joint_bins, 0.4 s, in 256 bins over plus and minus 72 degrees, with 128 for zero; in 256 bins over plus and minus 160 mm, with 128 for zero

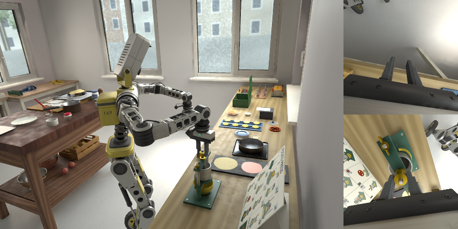R joints 72 78 -67 103 -92 96 160, 397 -407 233, 0 0 -100, -70 71 0, 29. L joints 71 48 -83 99 77 -84 20, 450 221 127, 0 0 -100, 52 86 0, 28. Torso joints 459. Base. Camera 149 -1381 807, 11 93 -35, 99 -14 -6

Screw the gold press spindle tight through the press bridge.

128 128 128 128 128 128 133 0 128 128 128 128 128 128 128 64 128 128 128 128
